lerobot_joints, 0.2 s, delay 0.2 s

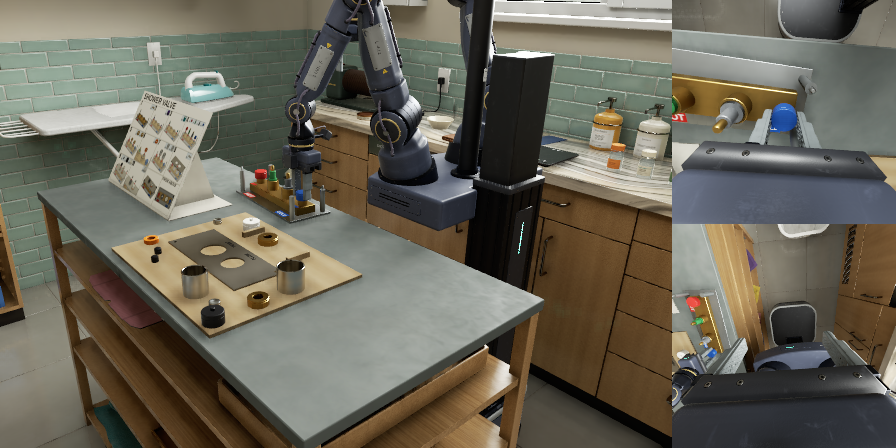R joints -50 31 0 74 -13 90 51, 371 70 346, 0 0 -100, 0 -100 0, 110. L joints 21 4 -37 135 -20 27 -131, 186 416 62, -1 0 -100, -100 2 1, 34. Torso joints 561. Base. Camera -947 1272 563, 70 -60 -38, -65 -76 1
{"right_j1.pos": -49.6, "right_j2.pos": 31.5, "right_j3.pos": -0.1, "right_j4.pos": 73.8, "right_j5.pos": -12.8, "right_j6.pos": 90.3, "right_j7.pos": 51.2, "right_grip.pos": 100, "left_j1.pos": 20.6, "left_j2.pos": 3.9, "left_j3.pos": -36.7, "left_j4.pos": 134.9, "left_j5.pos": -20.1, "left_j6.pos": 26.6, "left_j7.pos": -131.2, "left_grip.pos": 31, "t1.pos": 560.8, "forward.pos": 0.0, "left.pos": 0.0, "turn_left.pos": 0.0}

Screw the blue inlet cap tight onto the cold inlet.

{"right_j1.pos": -49.6, "right_j2.pos": 31.5, "right_j3.pos": -0.1, "right_j4.pos": 73.8, "right_j5.pos": -12.8, "right_j6.pos": 90.3, "right_j7.pos": 51.2, "right_grip.pos": 100, "left_j1.pos": 20.6, "left_j2.pos": 3.8, "left_j3.pos": -36.6, "left_j4.pos": 135.0, "left_j5.pos": -20.2, "left_j6.pos": 26.6, "left_j7.pos": -131.7, "left_grip.pos": 44, "t1.pos": 560.8, "forward.pos": 0.1, "left.pos": 0.0, "turn_left.pos": 0.0}
